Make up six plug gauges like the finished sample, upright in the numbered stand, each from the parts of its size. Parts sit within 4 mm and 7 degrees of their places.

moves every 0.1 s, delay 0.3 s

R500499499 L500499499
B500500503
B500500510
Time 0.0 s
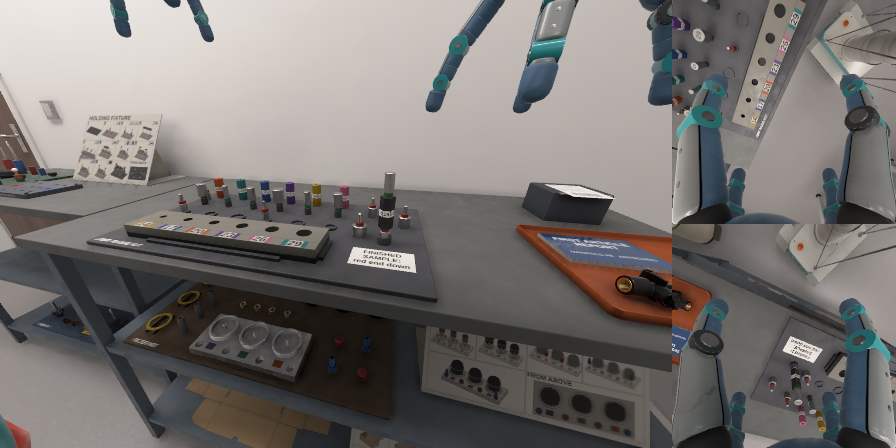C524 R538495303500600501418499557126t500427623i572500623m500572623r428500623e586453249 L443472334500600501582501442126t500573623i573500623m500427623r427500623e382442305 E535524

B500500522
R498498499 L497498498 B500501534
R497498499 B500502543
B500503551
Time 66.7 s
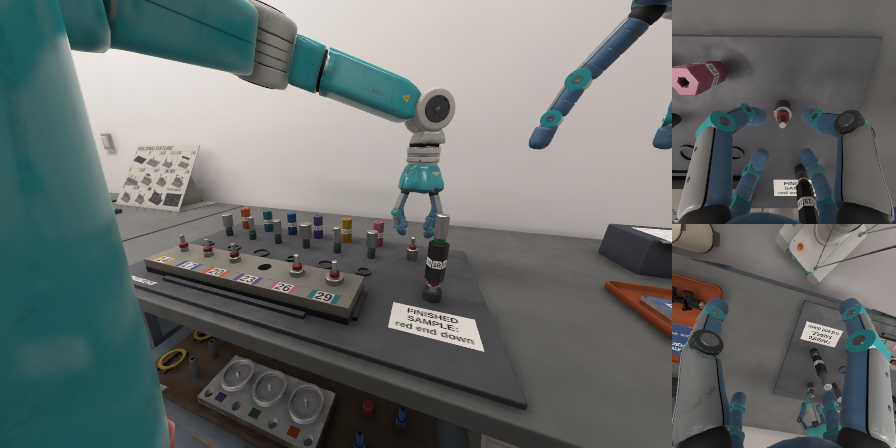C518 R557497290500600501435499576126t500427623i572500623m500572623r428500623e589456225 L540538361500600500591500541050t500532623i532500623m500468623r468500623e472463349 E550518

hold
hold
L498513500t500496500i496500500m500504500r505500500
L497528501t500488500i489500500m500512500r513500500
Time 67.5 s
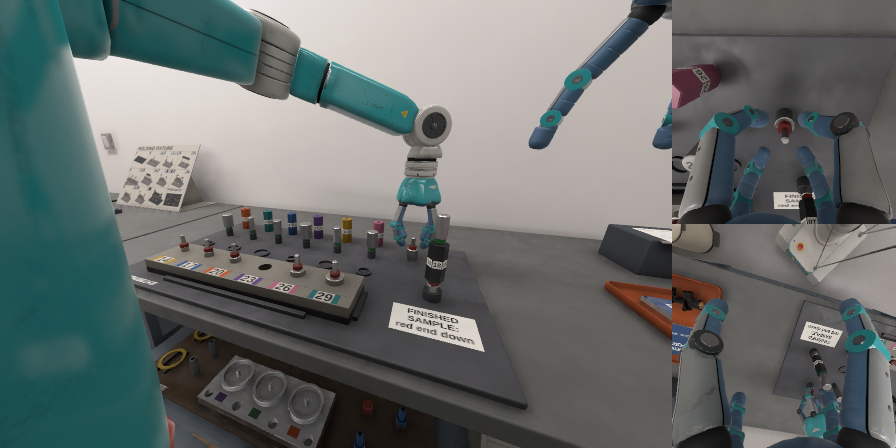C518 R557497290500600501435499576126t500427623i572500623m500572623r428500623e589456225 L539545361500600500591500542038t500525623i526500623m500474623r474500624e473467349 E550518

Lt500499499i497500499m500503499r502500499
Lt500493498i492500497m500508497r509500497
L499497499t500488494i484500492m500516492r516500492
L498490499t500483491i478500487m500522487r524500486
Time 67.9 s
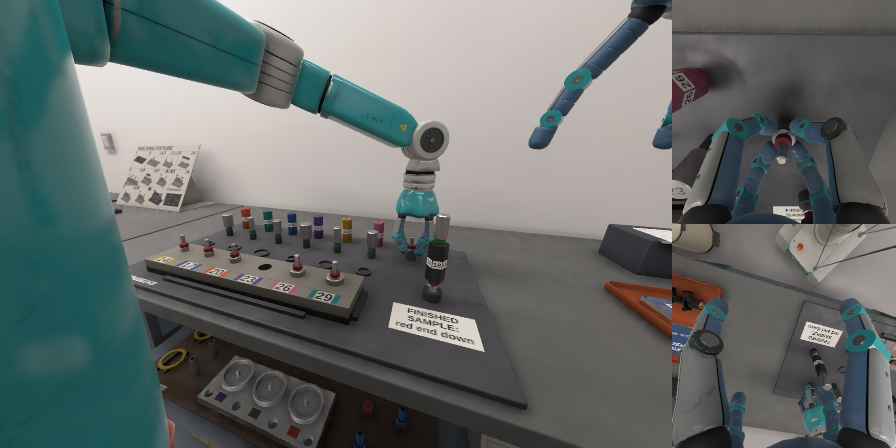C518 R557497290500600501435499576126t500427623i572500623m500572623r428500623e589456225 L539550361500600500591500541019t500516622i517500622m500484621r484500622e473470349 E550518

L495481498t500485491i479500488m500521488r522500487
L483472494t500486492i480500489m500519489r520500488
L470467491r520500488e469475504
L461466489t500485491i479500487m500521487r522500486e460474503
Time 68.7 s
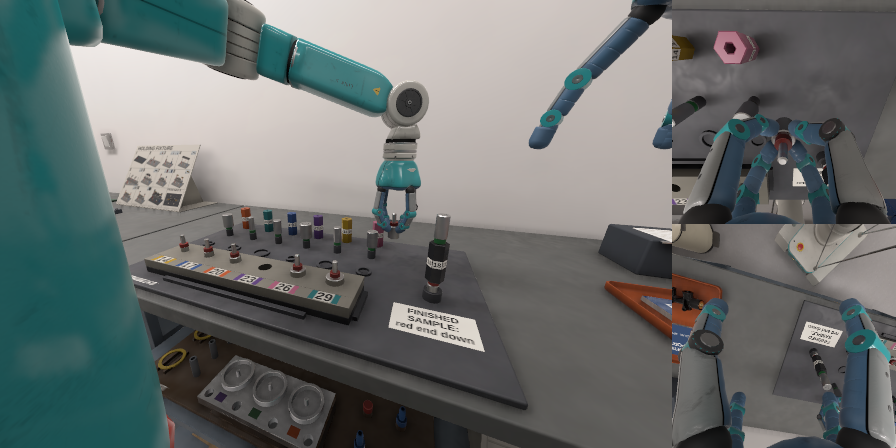C518 R557497290500600501435499576126t500427623i572500623m500572623r428500623e589456226 L523533356501600500591499541017t500515622i516500621m500485621r485500622e455457350 E550518

L445503484
L445503483
L445503483
L446505484
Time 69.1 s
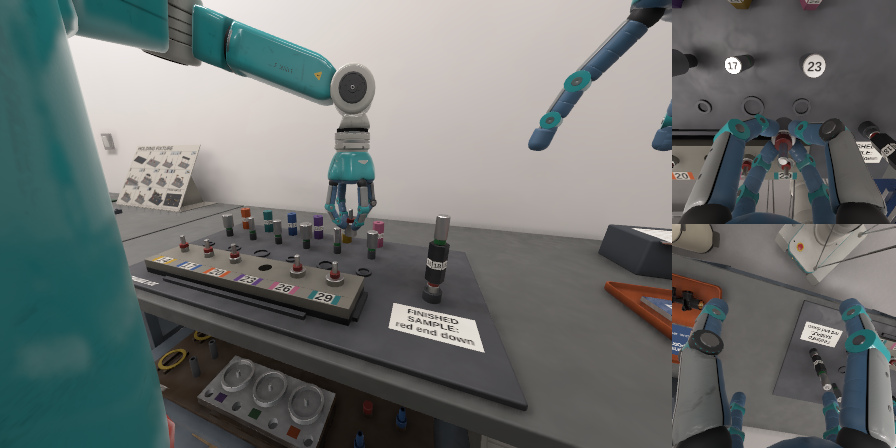C518 R557498290500600500435499576126t500427623i572500623m500572623r428500623e589456226 L500533349501600500591499541017t500515622i516500621m500485621r485500622e432455348 E550518

L447507485
L455510487
L466512489
L482508494
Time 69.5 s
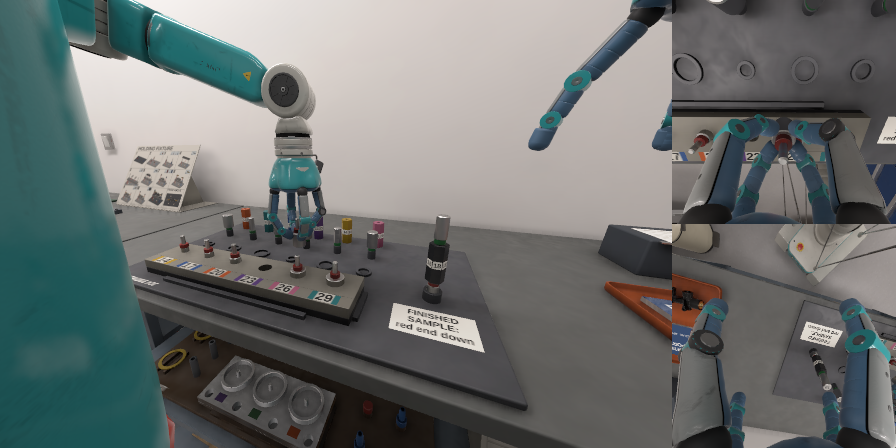C518 R557498290500600501435499576126t500427623i572500623m500572623r428500623e589456226 L480535343501600500591499542017t500515622i516500621m500485621r485500622e415455342 E550518

hold
hold
hold
L500503499500500501500
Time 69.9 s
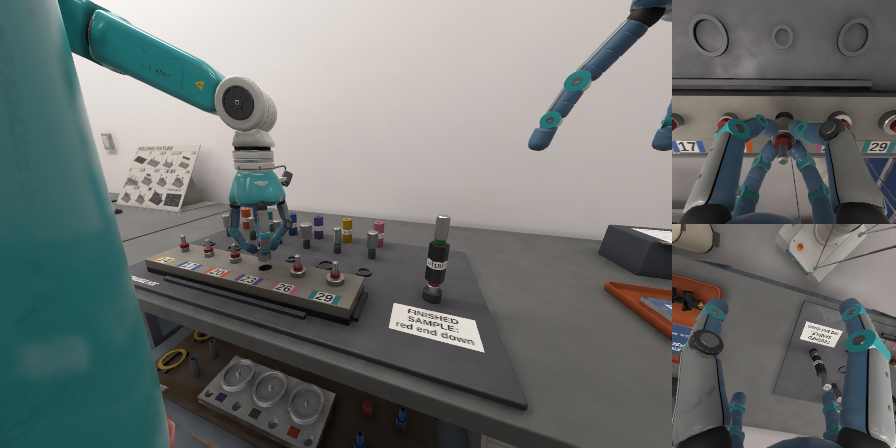C518 R557498290500600501435499576126t500427623i572500623m500572623r428500623e589456226 L468539339501600500591499541017t500515622i516500621m500485621r485500622e403455334 E550518

L500507498t500485492r521501488
L500506498
L500503499
L499502499
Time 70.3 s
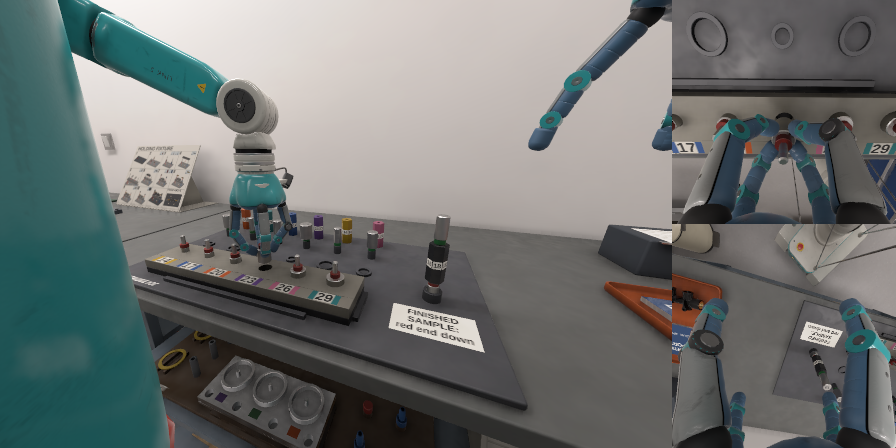C518 R557498290500600501435499576126t500427623i572500623m500572623r428500623e589456226 L468540339500600500591500541017t500515622i516500621m500485621r485500622e403455335 E550518

L499503500
L500504500i479501488r520501488
L500506500
L499507499
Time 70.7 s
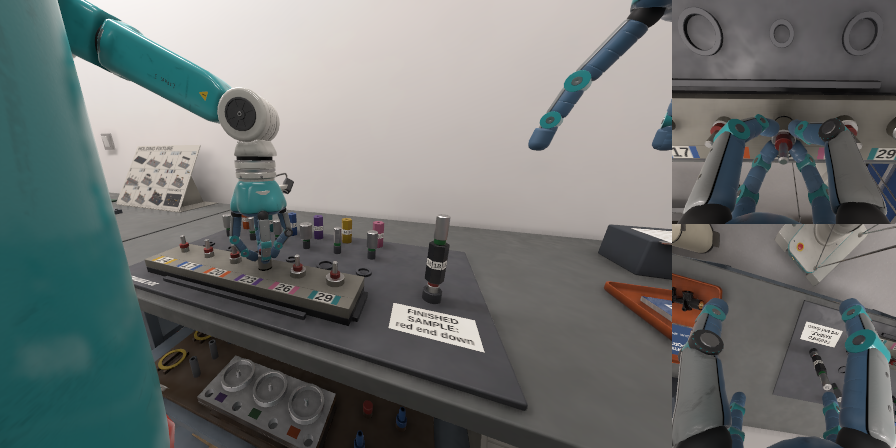C518 R557498290500600501435499576126t500427623i572500623m500572623r428500623e589456226 L468543339500600500591500541017t500515622i515500621m500485621r485500622e405456336 E550518

L499507499t500486492i480501488m500520488r520501489
hold
L499500500
Li479501488m500521487r521501488
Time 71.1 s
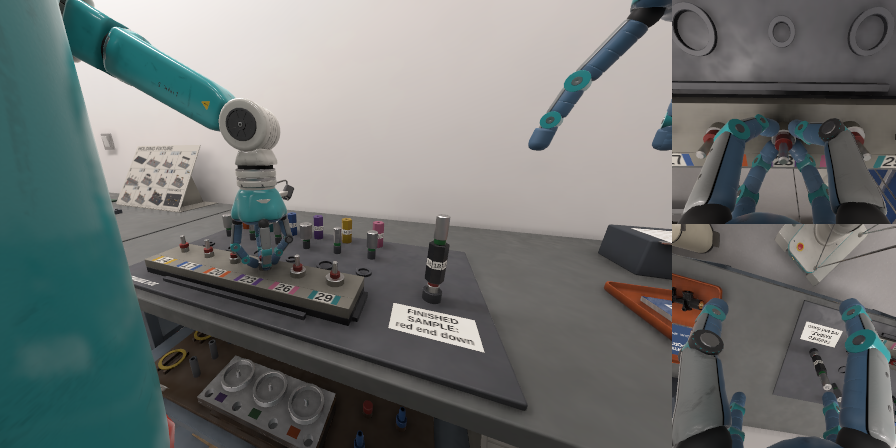C518 R557498290500600501435499576126t500427623i572500623m500572623r428500623e589456226 L468546339500600500591501541017t500515622i515500621m500485621r485500622e406456337 E550518

hold
Lt500489495i484501492m500517491r516501492
Lt500496499i494500498m500506498r506500498
L500499500t500501500i501500500m500499500r499500500
Lt500502500i502500500m500498500r498500500
Lt500503499i503500499m500497499r497500499
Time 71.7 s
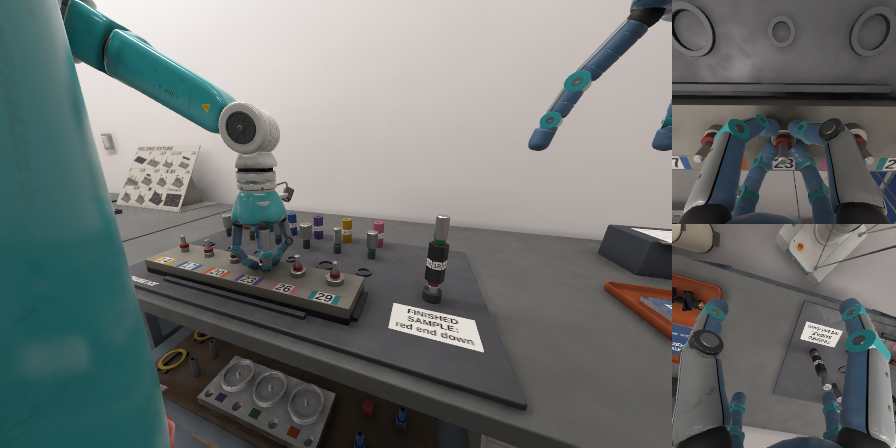C518 R557498290500600501435499576126t500427623i572500623m500572623r428500623e589456226 L468546339500600500591500541017t500515622i516500622m500485621r485500622e406457337 E550518

Lt500504500i504500500m500497500r496500500
Lt500515500i513500500m500487500r485500500
L499498499t500518501i513500501m500486501r485500501
L499495499t500519501i511500501r485500501
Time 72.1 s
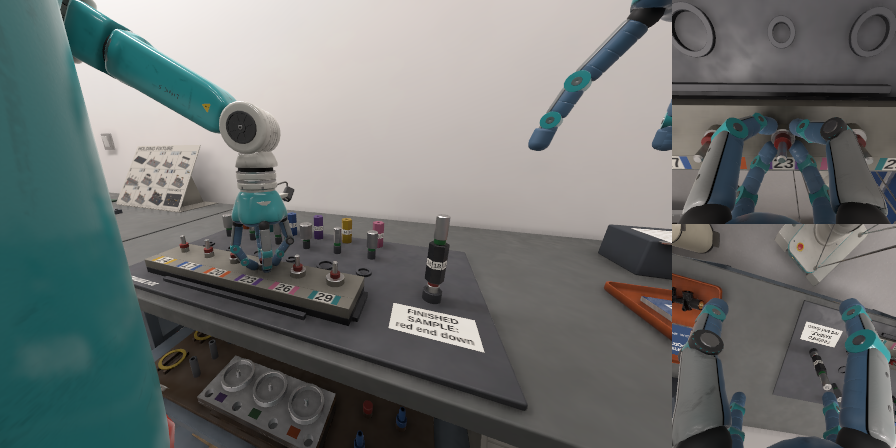C518 R557498290500600501435499576126t500427623i572500623m500572623r428500623e589456226 L468546339500600500591500541022t500517622i518500622m500482622r483500622e406457337 E550518

L500485500r492500501
L501476503t500501500r497500500
L505474514t500496500
L510478527
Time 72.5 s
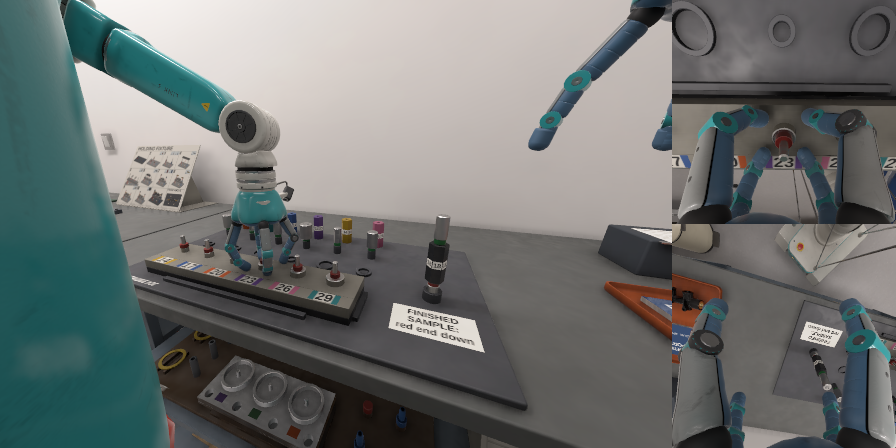C518 R557498290500600501435499576126t500427623i572500623m500572623r428500623e589456226 L468546339500600500591500541051t500534623i530500622m500470622r469500623e406456337 E550518

L515486538t500497500i501500500
L517492544
L517495546e525500515
L517496546500500499500e526499514
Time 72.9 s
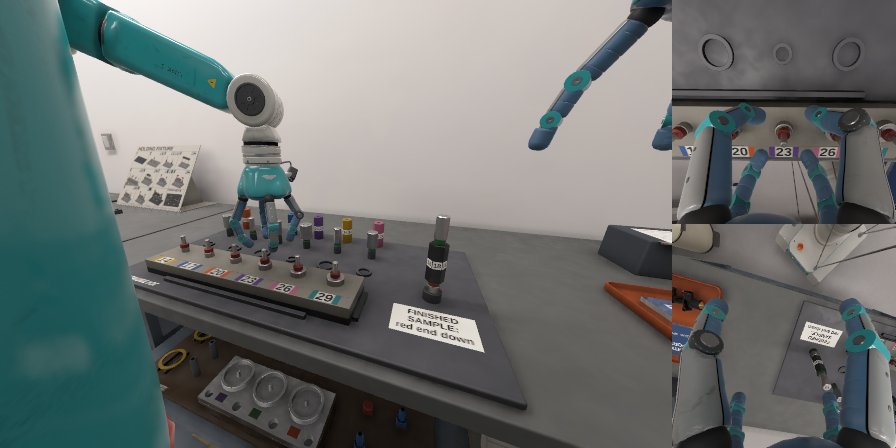C518 R557498290500600501435499576126t500427623i572500623m500572623r428500623e589456226 L470536345499600500591501541054t500535623i532500623m500468623r466500623e405455336 E550518

L517495546
L516496545
L517498545
L516499544
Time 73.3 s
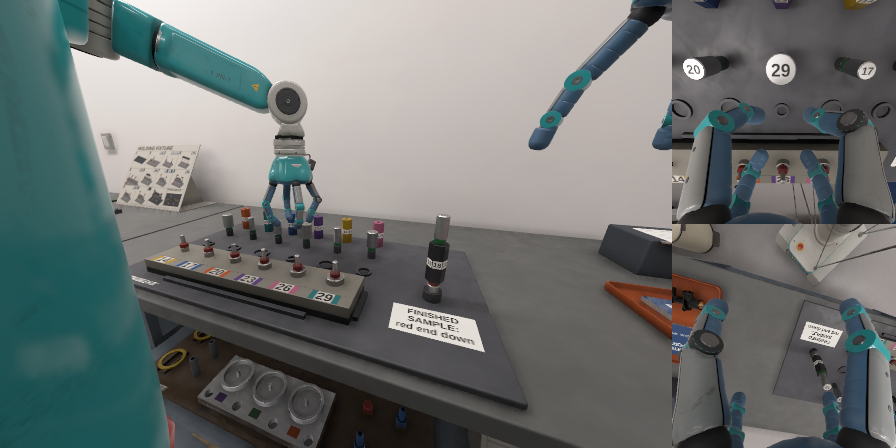C518 R557498290500600501435499576126t500427623i572500623m500572623r428500623e589456226 L477534365500600499591501541053t500533623i533500623m500468623r466500623e415455342 E550518

L514503537
L510506528501500499500
L505504516
hold
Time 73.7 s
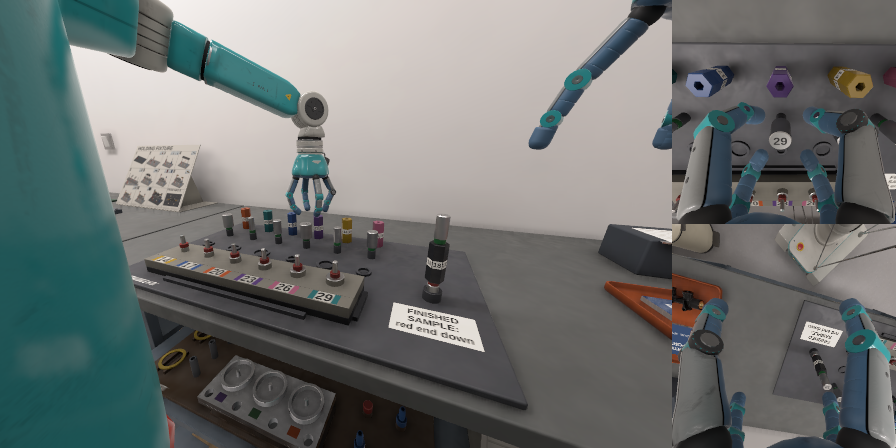C518 R557497290500600501435499576126t500427623i572500623m500572623r428500623e589456226 L484533385499600499591501541053t500533623i533500623m500468623r466500623e428457348 E550518

hold
hold
L497506500
L495514501
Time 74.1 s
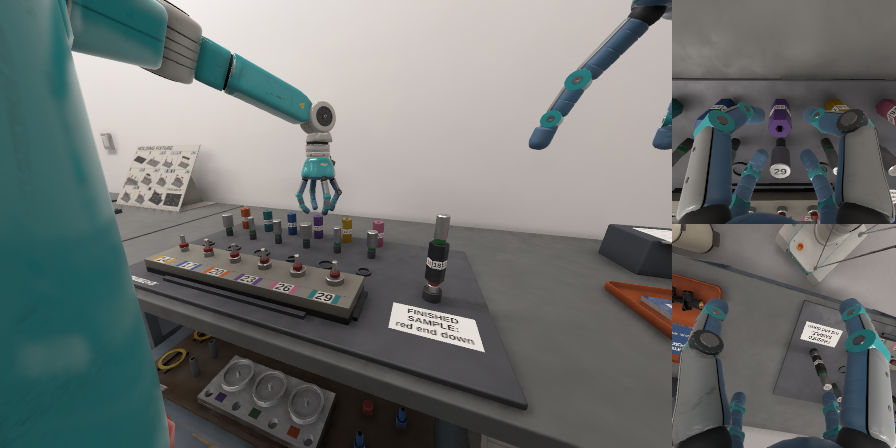C518 R557497290500600501435499576126t500427623i572500623m500572623r428500623e589456225 L487535393500600499591501541053t500533623i533500623m500468623r466500623e435460350 E550518

L495519500
L498518500
L499511499
hold
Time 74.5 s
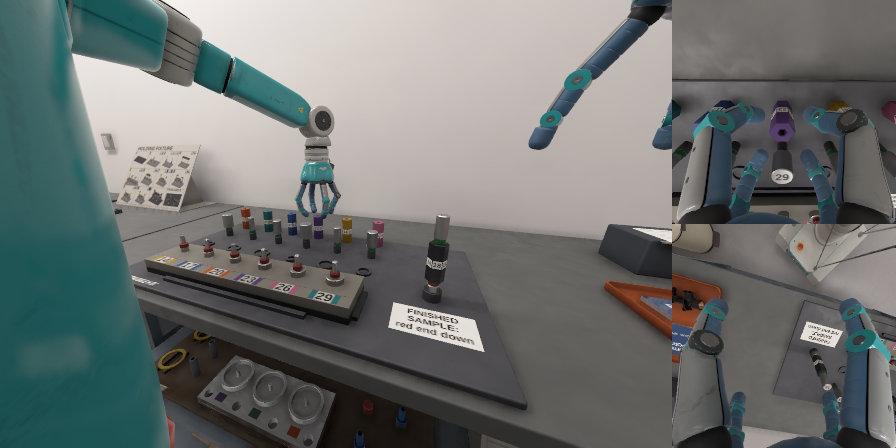C518 R557497290500600501435499576126t500427623i572500623m500572623r428500623e589456226 L486540393500600500591500541053t500533623i533500623m500468623r466500623e435462350 E550518

hold
hold
L500498499501500500500t500492500i492500500m500507500r508500500
Lt500489500i489500500m500511500r512500500
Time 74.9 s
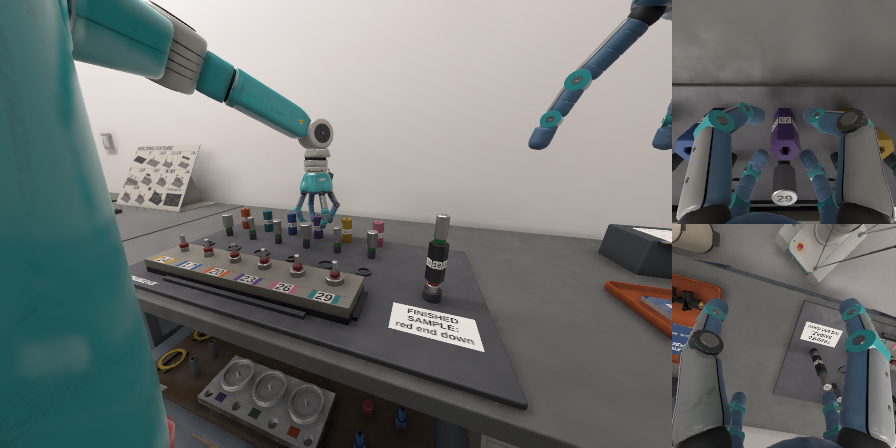C518 R557497290500600501435499576126t500427623i572500623m500572623r428500623e589456225 L486544393500600500591500541053t500533623i533500623m500468623r466500623e435463351 E550518

Lt500489500i489500500m500511500r512500500
Lt500489500i488500500m500511500r512500500
Lt500497499i495500498m500504499r505500498
Lt500489496i484500493m500515494r516500493
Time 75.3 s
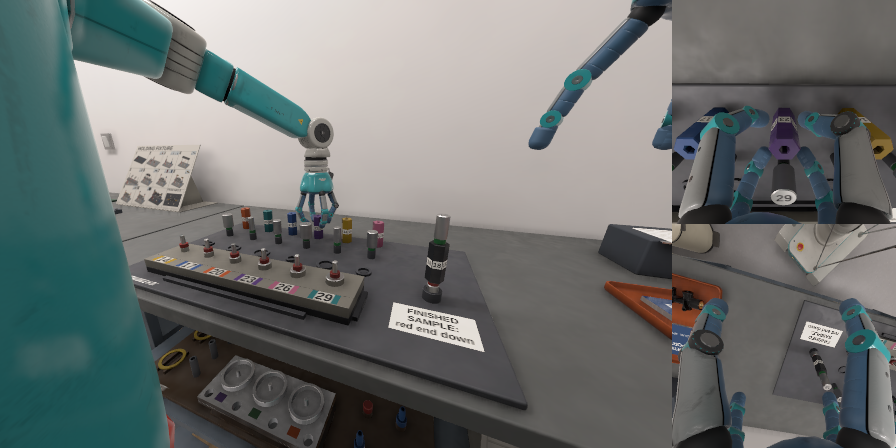C518 R557497290500600501435499576126t500427623i572500623m500572623r428500623e589456226 L486544393500600500591500541038t500525623i526500623m500474623r474500623e435463351 E550518

Lt500498500i498500500m500502500r502500500
Lt500491497i488500495m500512495r513500495
L499497500t500483491i476500486m500523486r524500486
L499492500t500478486i470500479m500530479r530500478
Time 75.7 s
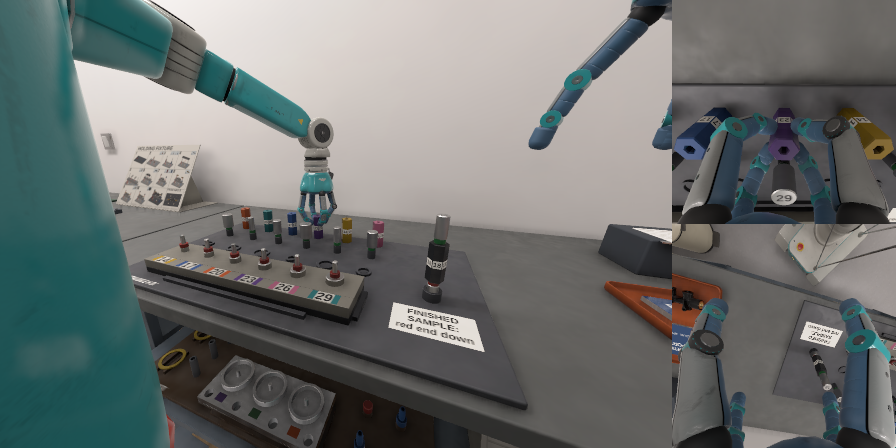C518 R557497290500600501435499576126t500427623i572500623m500572623r428500623e589456226 L486544393500600500591500541022t500518622i517500621m500483621r483500621e435463351 E550518

L499485499t500481488i472500481m500527482r528500481e498492498
L498479498t500482489i474500483m500525484r526500483e496489497
L498474496t500483490i475500484m500524485r525500484
L496467488
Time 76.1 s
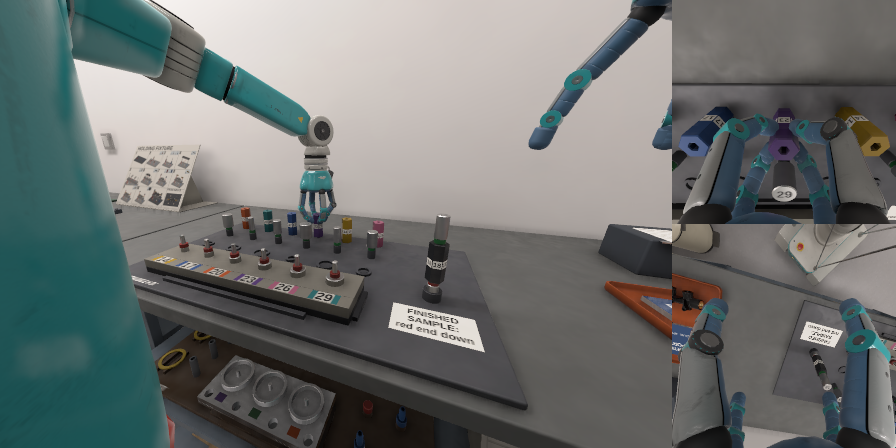C518 R557498290500600501435499576126t500427623i572500623m500572623r428500623e589456225 L486542393500600500591500541019t500516622i516500621m500484621r484500621e435463350 E550518

L493462480
L488466468
L484476459
L483487453
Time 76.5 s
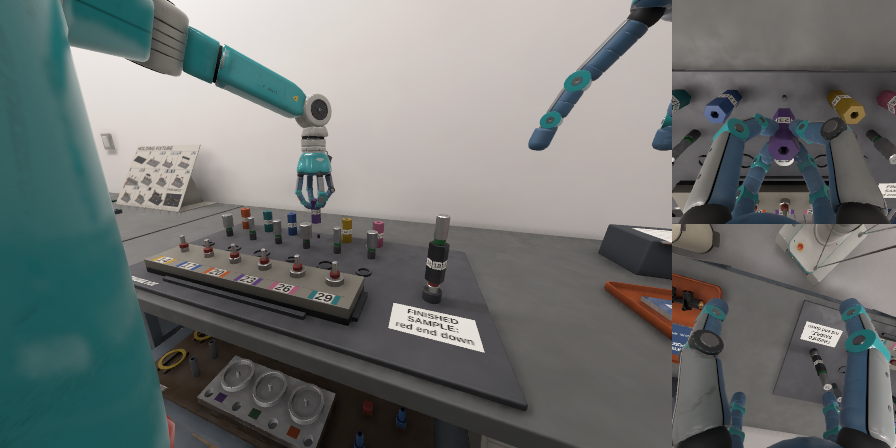C518 R557498290500600500435500576126t500427623i572500623m500572623r428500623e589456225 L484528389500600501591500541019t500516622i516500621m500484621r484500621e428456347 E550518

L482493451
L482495450
L482496450499500500500
L482496449
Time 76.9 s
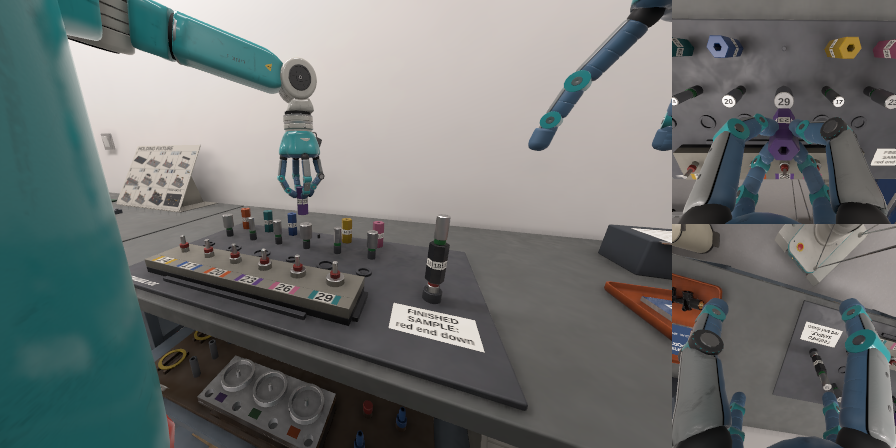C518 R557498290500600500435500576126t500427623i572500623m500572623r428500623e589456226 L479522372500600501591499541019t500516622i516500621m500484621r484500621e417453342 E550518

L482498451
L485503459
L489507469499500501500
L494505483
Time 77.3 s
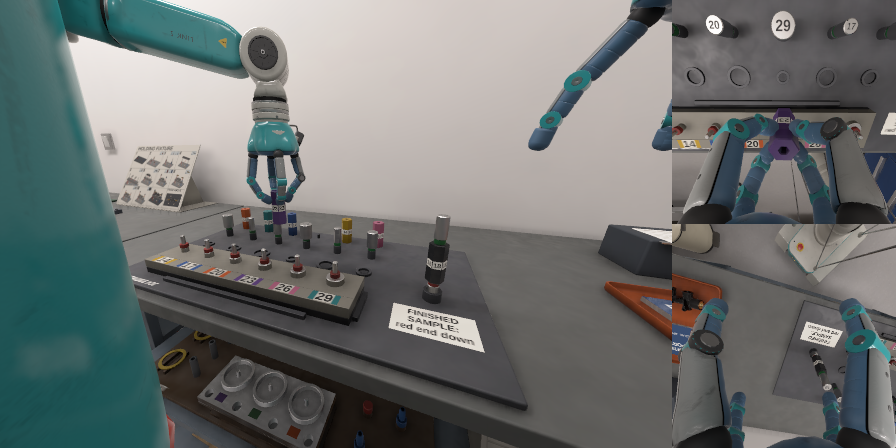C518 R557498290500600500435500576126t500427623i572500623m500572623r428500623e589456226 L471521350501600501591499541019t500516622i516500621m500484621r484500621e404453334 E550518

hold
hold
hold
hold
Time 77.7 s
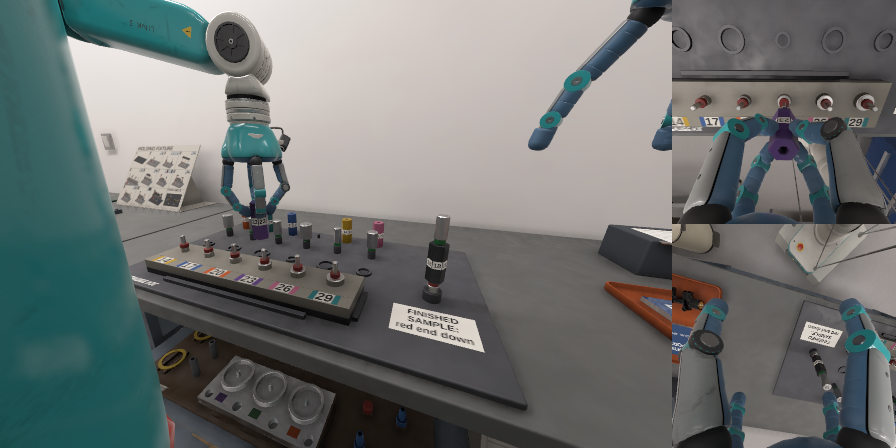C518 R557498290500600501435499576126t500427623i572500623m500572623r428500623e589456226 L468523339500600501591500541019t500516622i516500621m500484621r484500621e398454329 E550518

hold
hold
L500499499
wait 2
L499499500
L499500500
L500504501
L500508501500499500500
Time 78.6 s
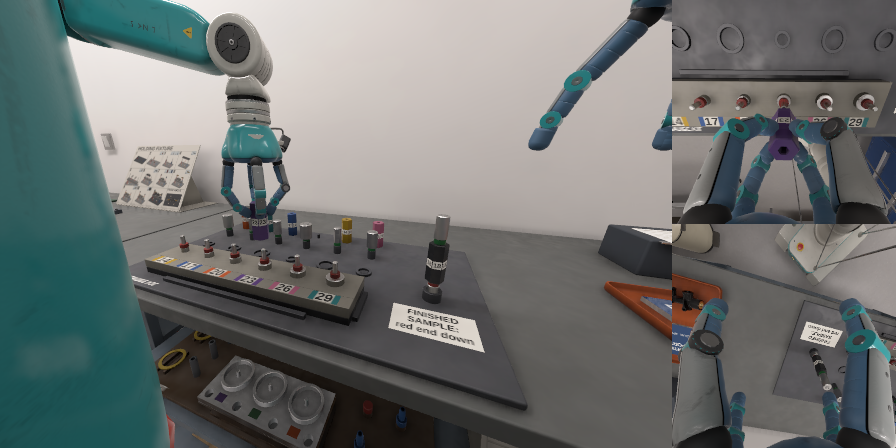C518 R557498290500600501435499576126t500427623i572500623m500572623r428500623e589456226 L468523339500600500591500541019t500516622i516500621m500484621r484500621e398454330 E550518

L500508501
L500506500
L500504499
L499502499
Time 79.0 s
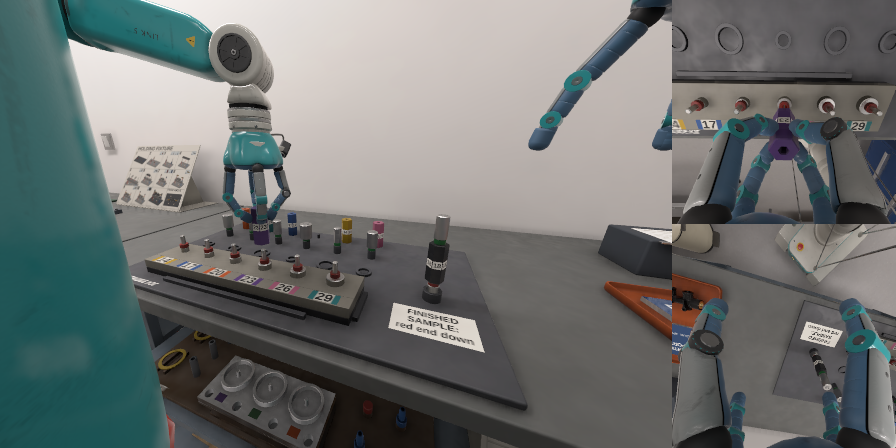C518 R557498290500600501435499576126t500427623i572500623m500572623r428500623e589456226 L468526339500600500591500542019t500516622i516500621m500484621r484500621e399454330 E550518

L499502500
L499502500
L500504499
L500507499
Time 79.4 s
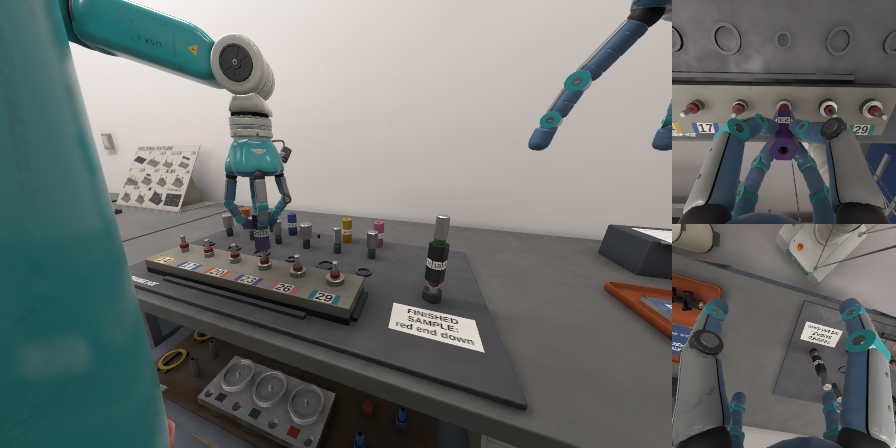C518 R557498290500600501435499576126t500427623i572500623m500572623r428500623e589456226 L468528339500600500591500542019t500516622i516500621m500484621r484500621e400454331 E550518

L499509500
L499508500
L500505499
hold
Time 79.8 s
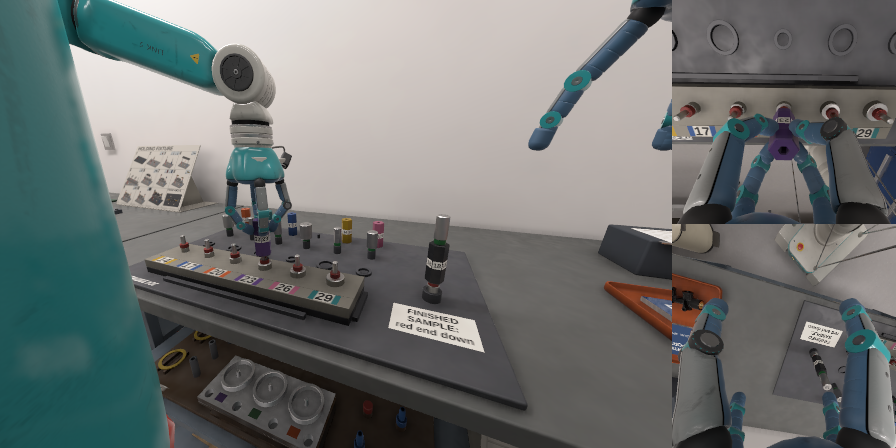C518 R557498290500600501435499576126t500427623i572500623m500572623r428500623e589456226 L468531339500600500591500542019t500516622i516500621m500484621r484500621e400454332 E550518

L499500500
Li474499483m501524486
Lt500487493i480500488m501518490r520500489
Lt500495498i493500497m500507497r507500497
L499499500t500501500i501500500m500499500r499500500
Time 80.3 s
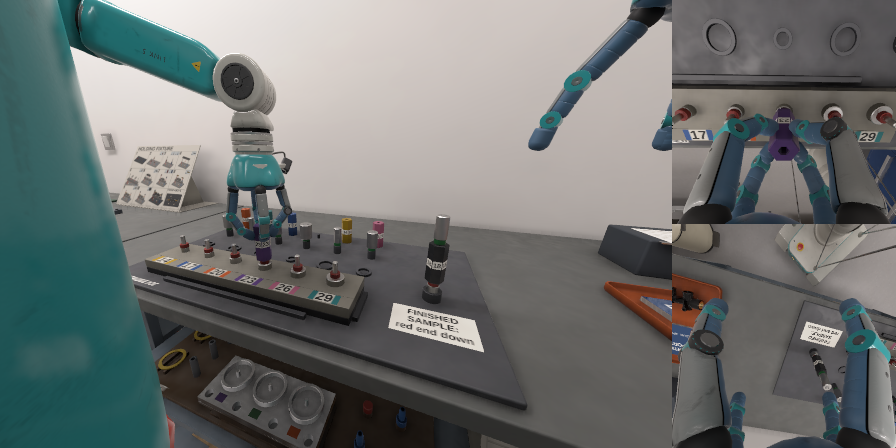C518 R557498290500600501435499576126t500427623i572500623m500572623r428500623e589456226 L468533339500600500591500542019t500516622i516500621m500484621r484500622e401454332 E550518

Lt500502500i502500500m500498500r498500500
Lt500503500i503500500m500497500r497500500
Lt500504500i504500500m500496500r497500500
Lt500513501i513500501m500486501r486500501
L500497500t500512501i513500501
L500494499t500510501
